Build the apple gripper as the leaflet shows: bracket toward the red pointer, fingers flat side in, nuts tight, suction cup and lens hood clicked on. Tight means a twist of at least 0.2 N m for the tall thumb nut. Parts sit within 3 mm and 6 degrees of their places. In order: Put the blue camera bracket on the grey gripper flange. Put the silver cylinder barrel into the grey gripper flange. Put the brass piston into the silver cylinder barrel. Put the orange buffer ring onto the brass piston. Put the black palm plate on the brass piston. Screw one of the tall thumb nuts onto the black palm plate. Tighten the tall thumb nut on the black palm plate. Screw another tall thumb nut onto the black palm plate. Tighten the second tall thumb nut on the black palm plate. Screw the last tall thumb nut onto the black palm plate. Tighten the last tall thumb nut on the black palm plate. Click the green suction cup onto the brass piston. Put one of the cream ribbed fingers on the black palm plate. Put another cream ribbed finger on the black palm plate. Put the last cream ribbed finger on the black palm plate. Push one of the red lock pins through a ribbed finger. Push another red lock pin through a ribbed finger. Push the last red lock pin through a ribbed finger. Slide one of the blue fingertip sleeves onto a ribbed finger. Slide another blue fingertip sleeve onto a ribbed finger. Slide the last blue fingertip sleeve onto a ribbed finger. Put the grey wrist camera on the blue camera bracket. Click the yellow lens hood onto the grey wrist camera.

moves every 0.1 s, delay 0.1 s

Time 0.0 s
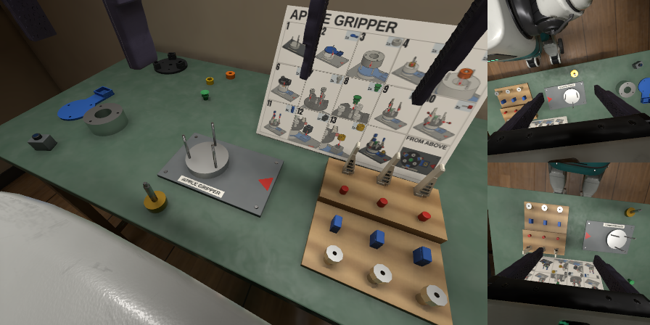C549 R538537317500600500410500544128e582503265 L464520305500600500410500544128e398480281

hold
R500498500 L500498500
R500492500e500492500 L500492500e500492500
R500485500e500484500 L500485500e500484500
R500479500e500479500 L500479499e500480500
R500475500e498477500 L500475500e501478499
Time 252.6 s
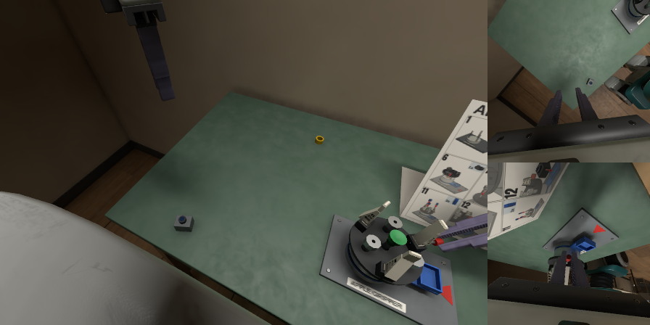C549 R596605291429571495507500400012e627540223 L463554342500600500545500411036e400515314

R496499500
R498500500
hold
hold
hold
R493500499
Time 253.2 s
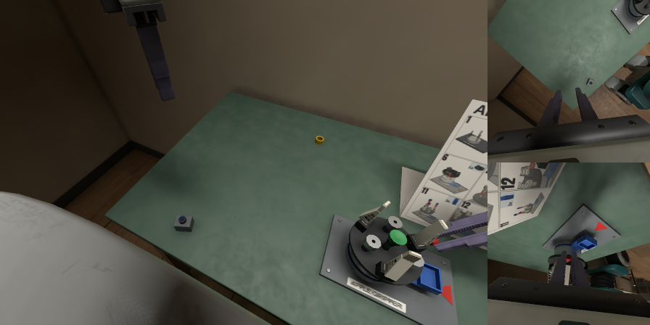C549 R594605291430571495507500400012e628540223 L463554342500600500545500411036e400515314

R486500499
R487500499
R492499499
R496500500
hold
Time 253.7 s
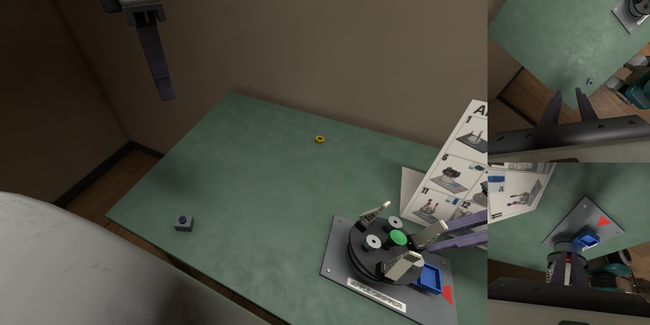C549 R589605291430571495507500400012e628540221 L463554342500600500545500411036e400515314

hold
hold
R499500500500500500524
hold
hold
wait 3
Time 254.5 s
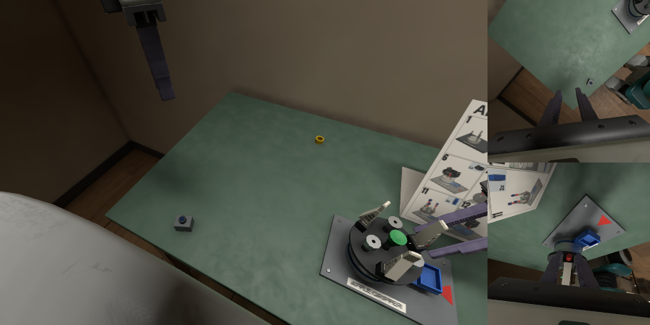C549 R589605291430571495507500400036e628540221 L463554342500600500545500411036e400515314

R505495500
R514485501
R516479501500499500500
R510479500500496499500
R506485498501489497500
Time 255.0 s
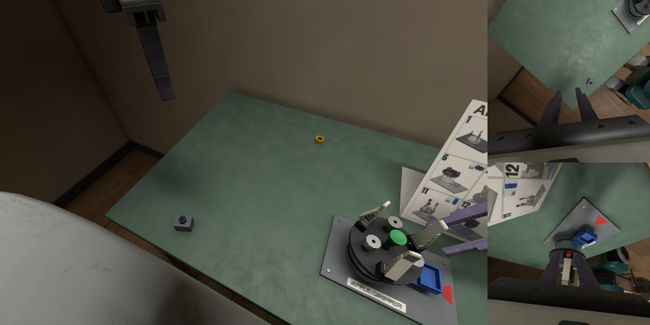C549 R593600291430571495507500400036e628538222 L463554342500600500545500411036e400515314

R507494494501479495500e492490525 Le500500500
R509500492502471493500
R510504492503466492500
R512506492504463492500
R513507493505463493500
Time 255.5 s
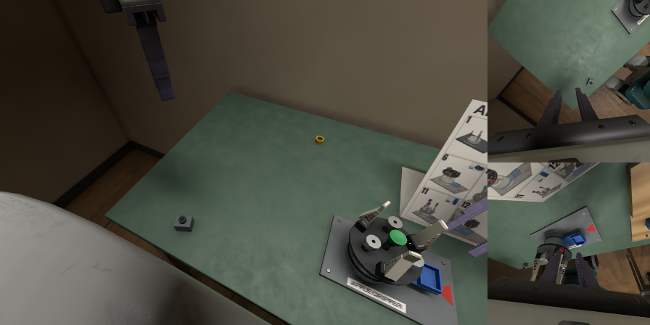C549 R598597288445578470548501412036e623534234 L463554342500600500545500411036e400515314

R513507494506463494500
R513507495507463494500
R513507496508463495500
R513507498509464497500
R512507499509464499500e504491491
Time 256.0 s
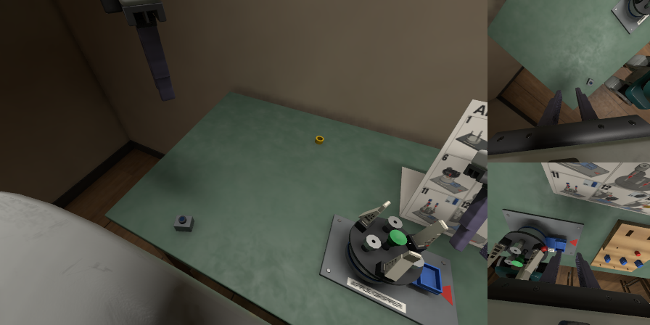C549 R605601285483587454594500466036e620531241 L463554342500600500545500411036e400515314

R511508499509463500500
R511507499509463500500
R511507500508464502500
R510507501508464504500
R508507501508464505500
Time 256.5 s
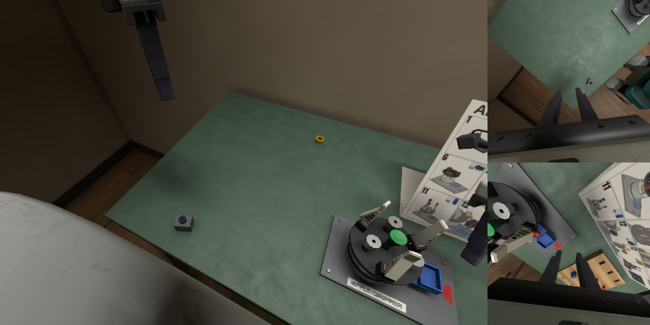C549 R611604284512594469594500535036e623528234 L463554342500600500545500411036e400515314

R507506500507464505500
R507506500506464506500
R506506500505463508500
R506507499504463508500
R505507499503464509500e505503476
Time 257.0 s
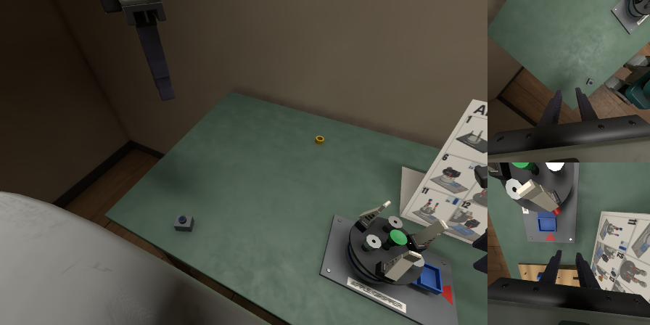C549 R615608285514599492548500588036e628530219 L463554342500600500545500411036e400515314

R504506499502464509500e503502482
R504505498501468508500e502501486
R503505497500474506500e501503493
R503503499499483504500
hold
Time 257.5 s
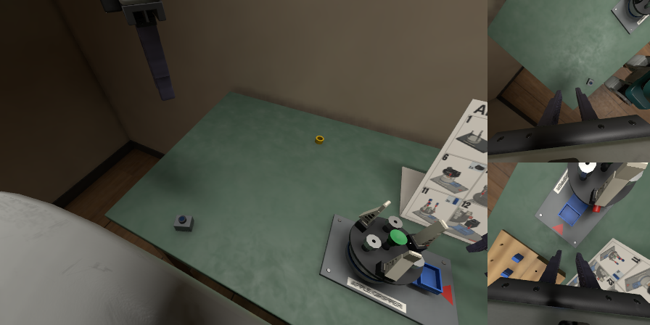C549 R618611284501600500488500599036e630532210 L463554342500600500545500411036e400515314

R500500500500499500500
hold
hold
R500500500500500500500 B496500500
B485500500
